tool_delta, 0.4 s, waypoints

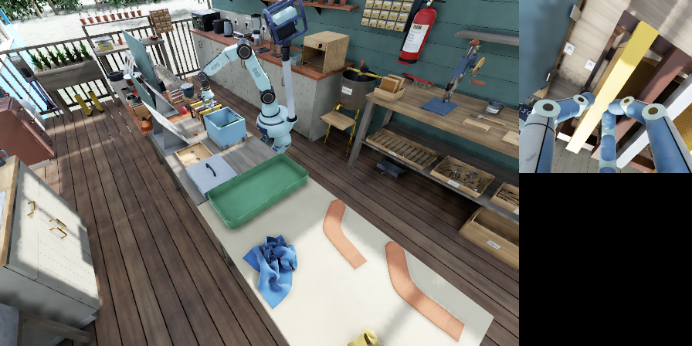R -434 829 1602, 0 100 -3, -60 2 80, 13, tips 0 -23 147, 8 8 143, -4 8 144. Base. Camera 984, -3 70 71, 100 5 0

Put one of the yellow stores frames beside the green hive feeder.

R501502426505500500487t500514494i493494496m509490493 B500500500
